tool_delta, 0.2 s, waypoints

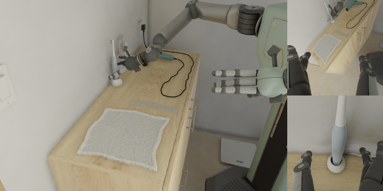R -156 564 1163, -85 48 22, 21 -8 98, 126, tips 0 -75 145, 23 102 129, 0 74 147, -23 99 133. L 271 350 586, -53 56 63, 84 43 32, 126, tips 0 76 145, 23 -101 131, 0 -74 147, -23 -101 131. Camera 655, 0 53 85, 100 0 0

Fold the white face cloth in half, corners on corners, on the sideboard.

R496500494500500500498t500505499i500500499m500495500r500504496 L501498507499501510498t500494500i500498498m500506500r500498498
